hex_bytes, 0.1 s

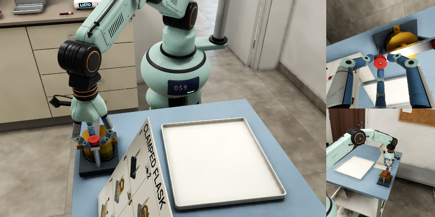R -200 557 617, -3 100 2, 62 0 79, 35, tips 0 -26 147, 22 13 147, -22 13 147. Base. Camera 693, -1 59 81, 100 1 0

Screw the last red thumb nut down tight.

800800800800800800C08800800800800800800800800800800800800
